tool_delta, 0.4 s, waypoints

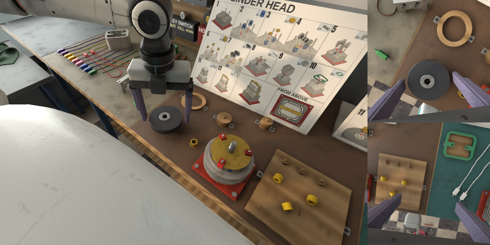R 339 261 30, 0 100 0, 79 0 -61, 128. L -52 360 318, 0 100 1, 100 0 -7, 112. Base. Camera 1253, 0 77 64, 100 0 0

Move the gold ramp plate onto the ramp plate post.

R500500500 L487516459500500505490 B500500500
